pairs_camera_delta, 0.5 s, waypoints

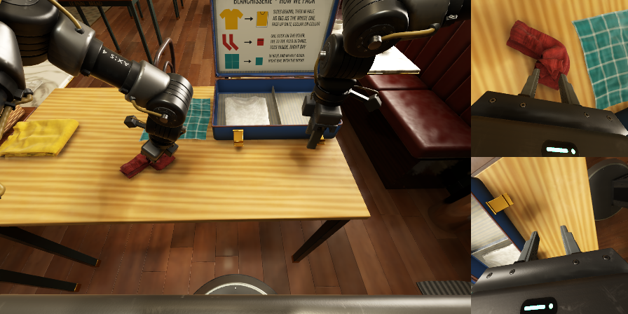R 199 -52 528, 0 62 79, -16 77 -61, 43. L -245 -10 644, -40 33 85, 48 -72 50, 39. Base. Head 0 52. Camera 557, 0 -61 -79

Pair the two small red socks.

R: position x=+0 y=+0 z=+0 | L: position x=+4 y=+0 z=+3 rotation rx=-1.6 ry=+4.3 rz=+10.1 | base forward=+0 left=+0 turn_left=+0.0
